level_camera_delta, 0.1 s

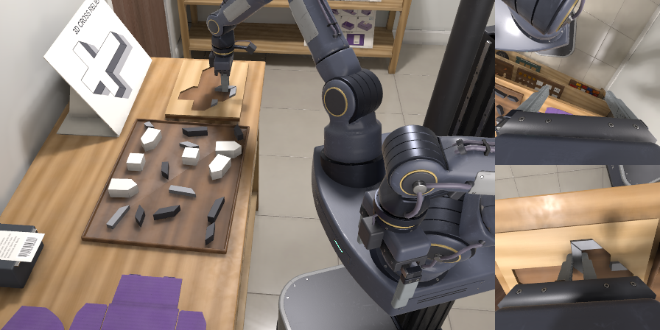R -82 898 1311, 0 100 0, -9 0 -100, 16. L 199 633 434, 0 100 0, 26 0 -97, 110. Base. Camera 930, -1 69 72, 100 1 0

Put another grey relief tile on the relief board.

R501502501500500500493 L500500500 B500500500
